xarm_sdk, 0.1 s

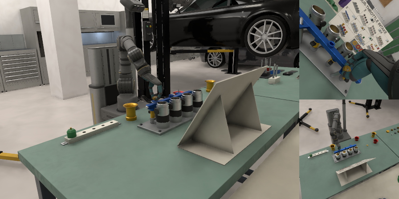R 452 -148 124, -2 0 -100, 100 7 -2, 16, tips 13 24 104, 17 51 106, 4 54 106. Base. Camera 1188 -921 419, -68 68 -28, 71 70 -4
arm.set_servo_cartesian([452.2, -147.8, 124.0, -179.0, -0.1, 94.2])
arm.set_gripper_position(168)
arm.move_thumb(12.6, 23.7, 104.0)
arm.move_index(17.5, 50.8, 106.0)
arm.move_middle(3.5, 53.6, 105.5)
base.move(0.0, 0.0, 0.0)

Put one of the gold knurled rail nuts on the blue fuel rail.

arm.set_servo_cartesian([453.0, -148.5, 123.8, -179.9, 0.5, 61.2])
arm.set_gripper_position(12)
arm.move_thumb(14.4, 38.7, 99.4)
arm.move_index(16.9, 40.0, 102.5)
arm.move_middle(3.3, 48.0, 103.3)
base.move(0.1, 0.0, 0.0)
